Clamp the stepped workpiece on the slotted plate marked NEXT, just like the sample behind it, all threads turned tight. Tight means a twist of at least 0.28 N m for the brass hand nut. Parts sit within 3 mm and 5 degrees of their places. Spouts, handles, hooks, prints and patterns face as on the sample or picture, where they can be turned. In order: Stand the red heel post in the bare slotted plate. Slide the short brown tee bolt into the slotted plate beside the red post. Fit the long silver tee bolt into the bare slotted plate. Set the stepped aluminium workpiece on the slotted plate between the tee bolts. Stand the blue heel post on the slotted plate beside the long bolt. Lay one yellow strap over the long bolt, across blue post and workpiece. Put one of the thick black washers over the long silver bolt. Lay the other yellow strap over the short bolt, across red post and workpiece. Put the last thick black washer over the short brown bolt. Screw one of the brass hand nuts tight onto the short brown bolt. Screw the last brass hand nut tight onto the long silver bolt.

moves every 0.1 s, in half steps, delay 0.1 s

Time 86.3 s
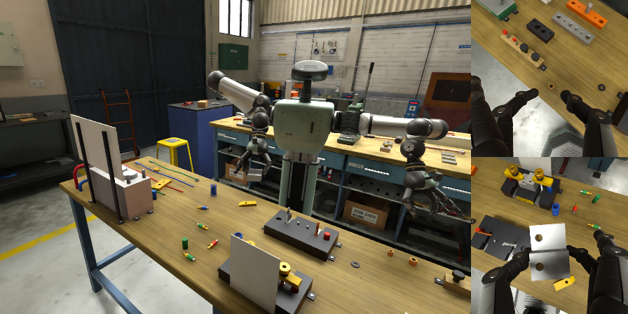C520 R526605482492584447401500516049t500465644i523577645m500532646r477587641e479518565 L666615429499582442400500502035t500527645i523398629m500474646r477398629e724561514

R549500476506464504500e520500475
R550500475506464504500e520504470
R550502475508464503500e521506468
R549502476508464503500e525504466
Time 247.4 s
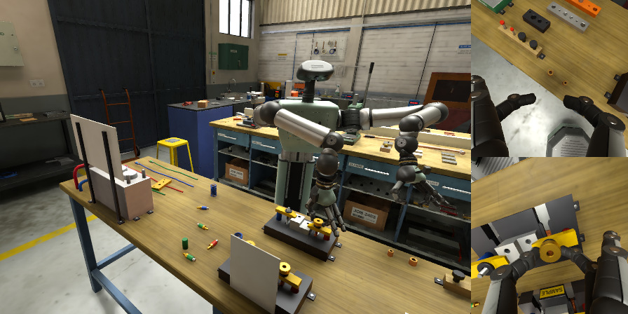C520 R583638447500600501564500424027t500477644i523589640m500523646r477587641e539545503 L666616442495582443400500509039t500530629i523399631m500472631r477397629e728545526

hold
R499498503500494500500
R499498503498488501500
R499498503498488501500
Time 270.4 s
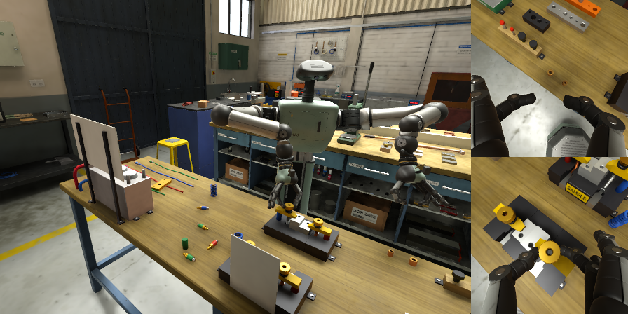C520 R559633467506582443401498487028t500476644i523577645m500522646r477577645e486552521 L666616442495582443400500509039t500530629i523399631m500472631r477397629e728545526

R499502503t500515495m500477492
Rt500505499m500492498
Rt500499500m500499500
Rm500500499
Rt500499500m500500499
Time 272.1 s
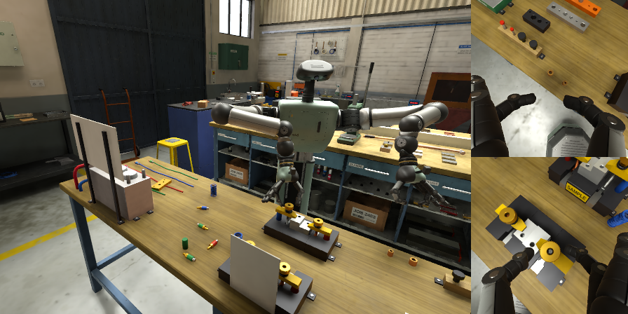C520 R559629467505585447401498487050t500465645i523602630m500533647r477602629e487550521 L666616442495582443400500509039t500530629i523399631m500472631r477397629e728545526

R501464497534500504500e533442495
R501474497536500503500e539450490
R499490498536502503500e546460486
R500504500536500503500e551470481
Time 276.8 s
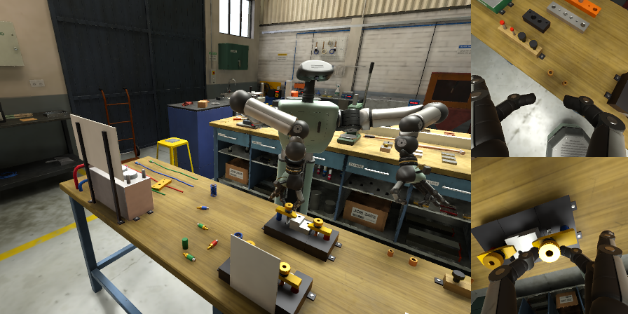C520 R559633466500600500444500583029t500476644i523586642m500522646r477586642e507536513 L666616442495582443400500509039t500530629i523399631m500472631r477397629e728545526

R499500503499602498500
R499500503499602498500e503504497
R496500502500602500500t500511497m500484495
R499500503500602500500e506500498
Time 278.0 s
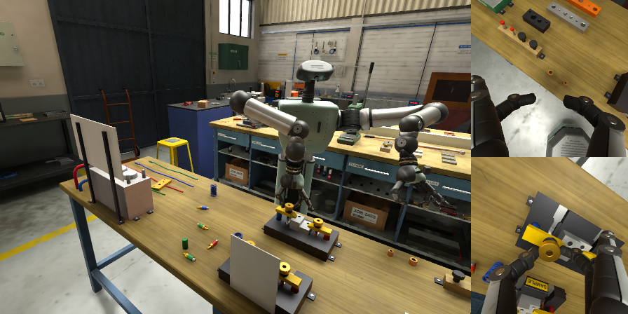C520 R559633466500600500599500483029t500475645i523586642m500523646r477586642e507536513 L666616442495582443400500509039t500530629i523399631m500472631r477397629e728545526

R497500503499602498500
R497500503499602498500e501504497
R496500502500602500500e506500498
R499500503500602500500
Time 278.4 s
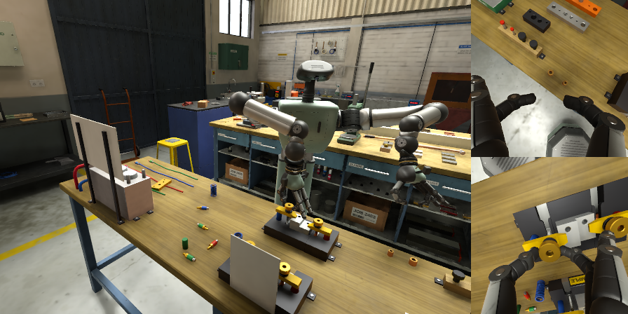C520 R559633466500600500558500419029t500476644i523586642m500523646r477586642e507536513 L666616442495582443400500509039t500530629i523399631m500472631r477397629e728545526

R499500503499602498500e496518495
R497500503499596498500e502498499
R497500503500560500500
hold
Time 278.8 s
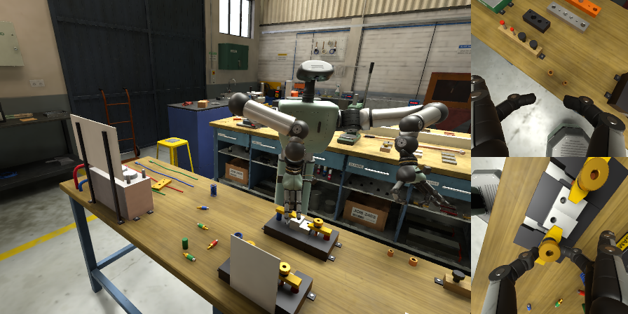C520 R559633466500600500486500401029t500476644i523586642m500523646r477586642e506537513 L666616442495582443400500509039t500530629i523399631m500472631r477397629e728545526

hold
R499500503500500500500
hold
Rt500507498i500502499m500488496
R497500503500498500500t500502499i500501500m500496499
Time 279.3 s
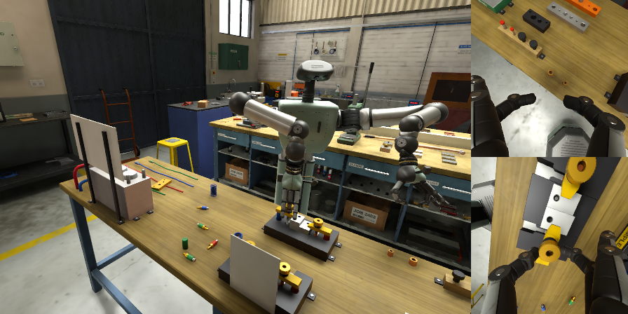C520 R559633466500600500477500403029t500476644i523586642m500523646r477586642e507537513 L666616442495582443400500509039t500530629i523399631m500472631r477397629e728545526

R497500503500496500500t500499500m500501500
R498500501500496500500i500499500
R498500501499488498500t500499500
R499500503500452500500t500499500m500501500
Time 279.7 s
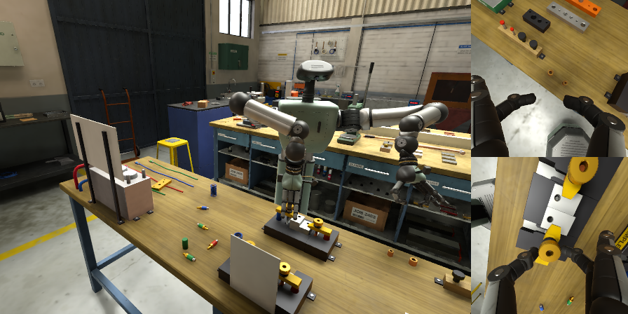C520 R559633466500600500481500402033t500474645i523584643m500525646r477586642e507537513 L666616442495582443400500509039t500530629i523399631m500472631r477397629e728545526

R499498503498414501500t500497500i500504497m500503500r500501499e512482502
R501496502498396501500t500495500m500505500
R499496503501392502500t500496500i500507496m500503500r500503498e517474504
R498498501501392502500i500509495m500502500r500509494
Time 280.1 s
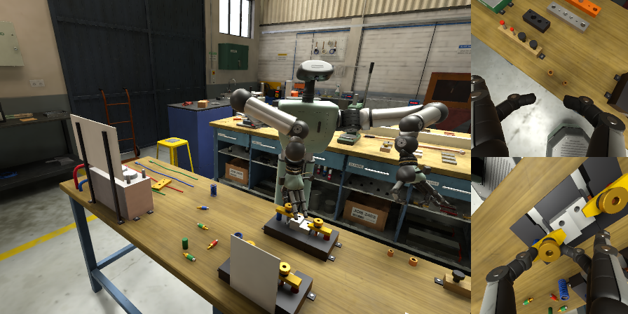C520 R559633466500600499543500410040t500471645i523582644m500528646r477587641e508534514 L666616442495582443400500509039t500530629i523399631m500472631r477397629e728545526

R498498501500392500500i500513491r500511492e517476504
R496498502500394500500i500515489r500510493
R496498502501392502500r500508493
R499500503501392502500e513494499
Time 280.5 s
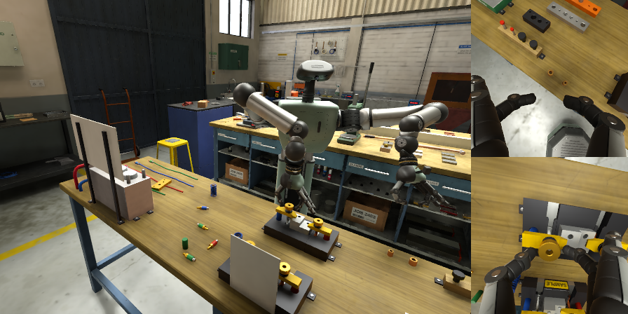C520 R558633466500600500595500469042t500469645i523594636m500529646r477598633e511528515 L666616442495582443400500509039t500530629i523399631m500472631r477397629e728545526

R499498503501392502500i500504496r500504496
R499498503500394500500i500503497r500504496e502500499
R499498503500394500500i500503497r500504496
R497500503501394502500e500506496
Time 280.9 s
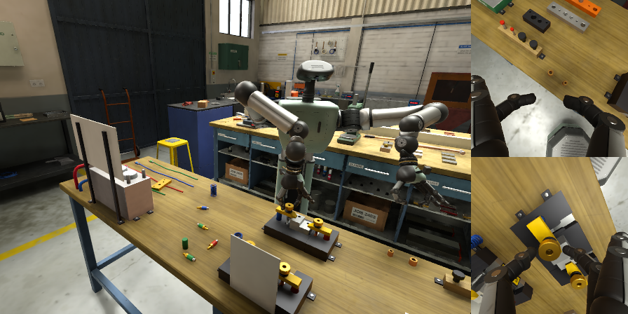C520 R559633466500600500587500549042t500469645i523598633m500529646r477598633e512526516 L666616442495582443400500509039t500530629i523399631m500472631r477397629e728545526

R499498503499392503500
R498500501500394500500e499506498
R498498501500394500500e501506497
R497498503501394502500r500504496e501506497
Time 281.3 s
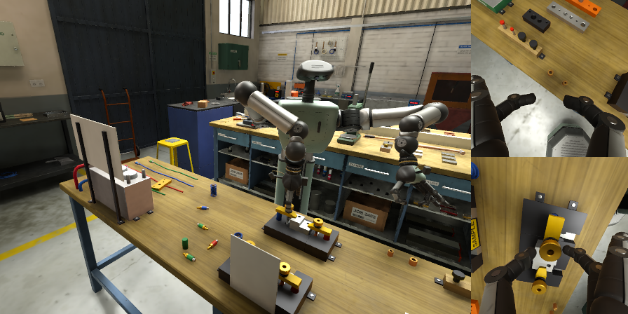C520 R559633466500600500524500597042t500469645i523599632m500529646r477598634e512526516 L666616442495582443400500509039t500530629i523399631m500472631r477397629e728545526

R499496503499392503500
R499498503500392500500e503502497
R499498503501392502500
R496500502501394502500e501504497
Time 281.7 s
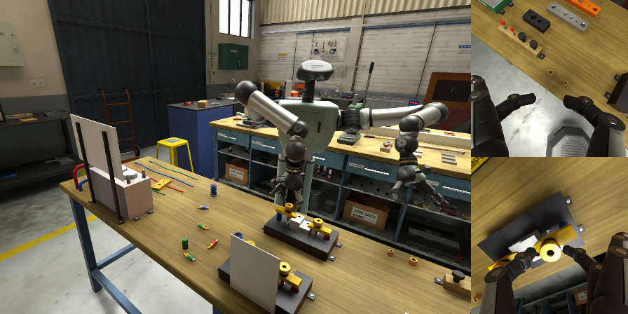C520 R559633466500600500445500584042t500469645i523599632m500529646r477597634e513526516 L666616442495582443400500509039t500530629i523399631m500472631r477397629e728545526

R499498503500400500500t500501500m500499500r500505495e497508497
R499500503500436500500t500504500m500495500
R497498503498476501500
R497498503500494500500t500504500m500495500
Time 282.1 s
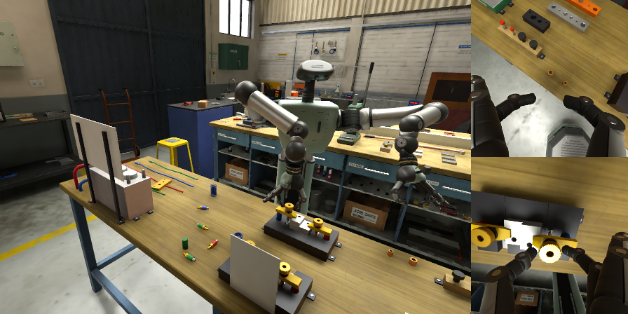C520 R559633466500600500408500539038t500471645i523599632m500527646r477598634e513526516 L666616442495582443400500509039t500530629i523399631m500472631r477397629e728545526

R499498503500504500500t500504500
R499500503500544500500t500507498i500502498m500489497r500504497
R499500503499586498500t500515495i500499500m500476491r500501499
R499500503499606498500t500522492i500497503m500467485r500497502
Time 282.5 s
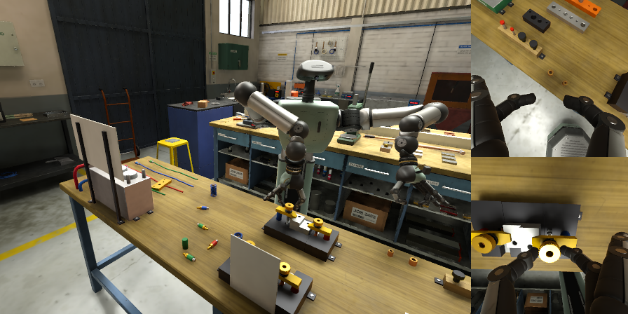C520 R559633466500600500419500558031t500474644i523598633m500523646r477599632e512527515 L666616442495582443400500509039t500530629i523399631m500472631r477397629e728545526

R499498503499608498500t500519493i500495504m500470487r500493505
R499498503499610498500i500496503m500472488r500494505
R499498503499610498500t500517495i500495503m500474490r500493505
R499498503499608498500t500515495i500496503m500476491r500493504e495522493
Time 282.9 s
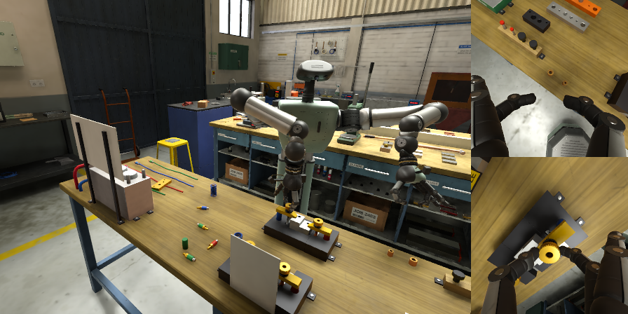C520 R558633466500600500488500599028t500476644i523593637m500522646r477594637e508533514 L666616442495582443400500509039t500530629i523399631m500472631r477397629e728545526

R498500501499608498500t500514496i500496502m500478492r500495503e500512496
R498500501499610498500t500513496i500495503m500479493r500494503e506500498
R498498501500610500500t500512496i500497502m500480493r500493504
R498500501500610500500t500511497i500496502m500481494e505504496
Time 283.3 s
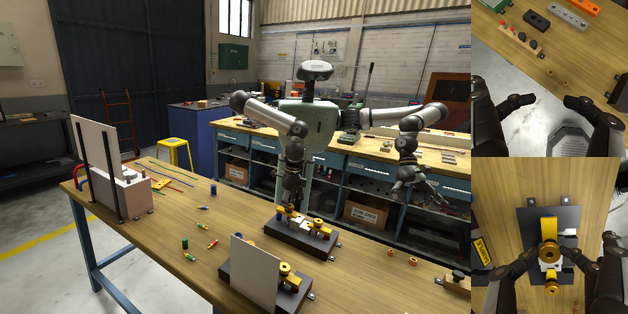C520 R559633466500600500566500576029t500476644i523587641m500523646r477585641e507535514 L666616442495582443400500509039t500530629i523399631m500472631r477397629e728545526

R498500501499610498500t500510497m500482494r500495503e502500499
R498498501497610499500i500498501e502500499
R496500500499610498500i500497501m500483494e503504497
R496500500499608498500t500509498m500484495e506500498
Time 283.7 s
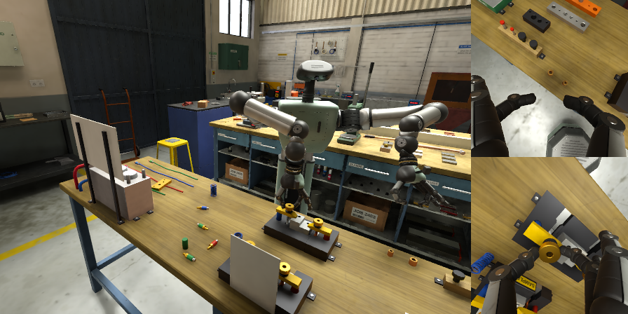C520 R559633466500600500600500503029t500476644i523584643m500523646r477580645e507536513 L666616442495582443400500509039t500530629i523399631m500472631r477397629e728545526

R497500499500610500500i500497501r500500499e506500498
R497500499500608500500i500496502e503504497
R496500500499608498500m500485495e502500499
R494500502497610499500t500509497m500486495r500499501
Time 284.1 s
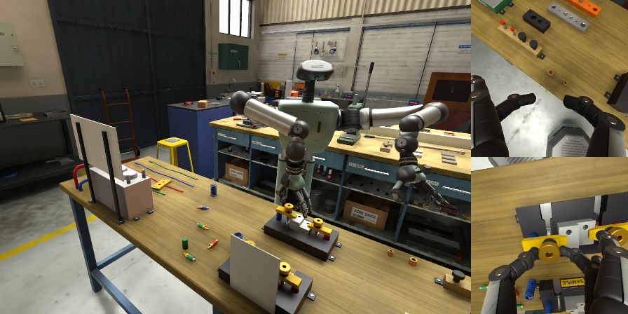C520 R559633466500600500569500428029t500475645i523579644m500522646r477579644e507536513 L666616442495582443400500509039t500530629i523399631m500472631r477397629e728545526

R494500502500610500500m500487496e498512496
R494500502500610500500t500508498r500498501e504500498
R494500502499602498500t500508498m500485496
R494500502499562498500m500485495
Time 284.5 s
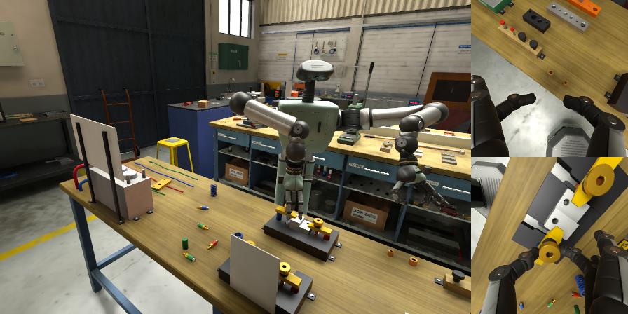C520 R559633465500600500494500400030t500475644i523578645m500523646r477578645e507537513 L666616442495582443400500509039t500530629i523399631m500472631r477397629e728545526

R494500502500522500500
hold
Rm500486496
Rt500506498m500490497
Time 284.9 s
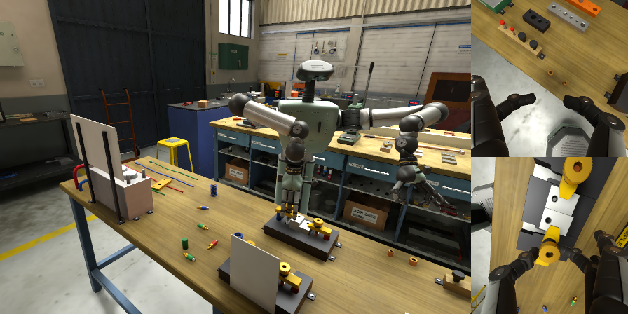C520 R559633465500600500475500403030t500475644i523578645m500523646r477577645e506538513 L666616442495582443400500509039t500530629i523399631m500472631r477397629e728545526

R495500504t500502499m500497499
R495500504498496501500t500499500m500501500
R495500504498494501500
R497500503500486500500t500499500
R499498503500450500500t500499500m500501500e513486499
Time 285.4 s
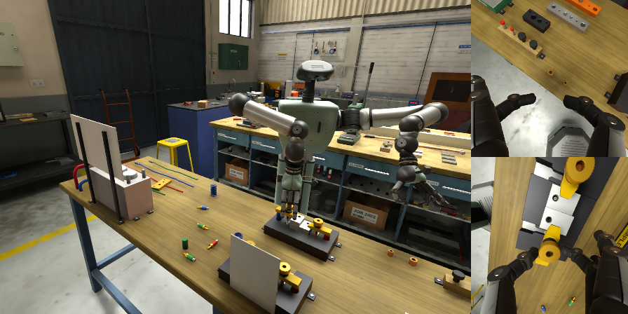C520 R559633466500600499478499402033t500473645i523578645m500525647r477577645e506538513 L666616442495582443400500509039t500530629i523399631m500472631r477397629e728545526

R499498503501412502500t500497500m500502500
R499498503501396502500t500495500m500504500e516476502
R499498503500394500500t500497500i500505498r500505498
R497498503500392500500i500514492m500503500r500514493
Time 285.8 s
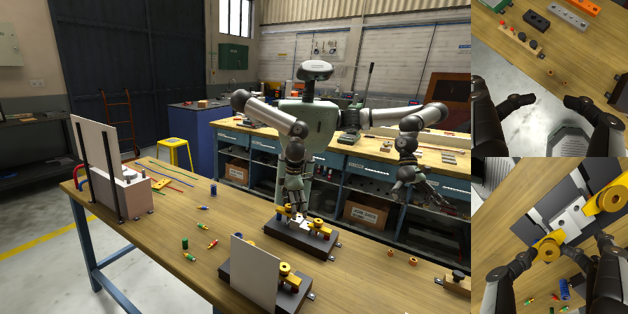C520 R559633466500600500541500409039t500470645i523578645m500527647r477577645e508534514 L666616442495582443400500509039t500530629i523399631m500472631r477397629e728545526

R496500502501392502500i500514492r500519489e517476504
R498500501501392502500t500499500i500513491r500517489
R501498502498392501500i500513491r500511491
R499498503500394500500i500510492r500505496
